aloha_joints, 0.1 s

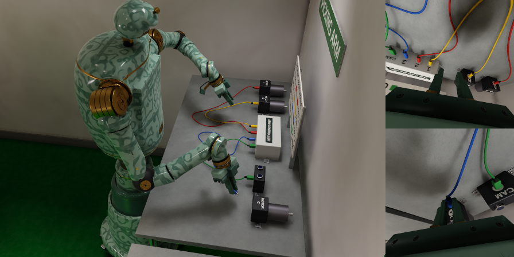R joints 21 12 -26 105 42 -122 94, 484 -193 874, 38 -15 -91, 45 89 4, 12. L joints 22 70 -43 132 52 -83 93, 417 332 937, 56 8 -82, -15 99 -1, 30. Torso joints 381. Base. Camera 521 -1164 1932, -15 77 -62, 98 19 -1
[0.384, 1.223, -0.747, 2.296, 0.900, -1.451, 1.619, 0.27, 0.373, 0.204, -0.450, 1.832, 0.728, -2.124, 1.645, 0.11, 0.381, 0.000, 0.000, 0.000]

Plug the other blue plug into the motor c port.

[0.384, 1.223, -0.747, 2.296, 0.900, -1.452, 1.619, 0.27, 0.426, 0.315, -0.529, 1.819, 0.787, -1.946, 1.372, 0.00, 0.381, 0.000, 0.000, 0.000]
